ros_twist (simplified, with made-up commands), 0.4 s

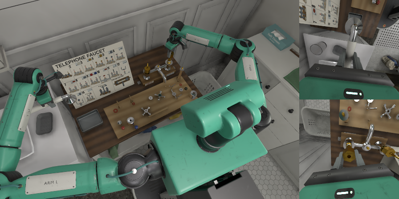R 704 -242 191, -1 0 -100, -42 91 0, 35. L 506 498 343, 0 0 -100, -99 -13 0, 23. Base. Camera -6 270 1141, 41 -23 -88, -38 -92 7

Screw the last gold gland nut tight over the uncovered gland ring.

right_twist: {linear: {x: 0.001, y: -0.001, z: -0.090}, angular: {x: 0.00, y: 0.00, z: 0.00}}
right_gripper: {position: 0.025}
left_twist: {linear: {x: 0.000, y: 0.000, z: 0.000}, angular: {x: 0.00, y: 0.00, z: 0.00}}
left_gripper: {position: 0.000}
cmd_vel: {linear: {x: 0.000, y: 0.000}, angular: {z: 0.000}}
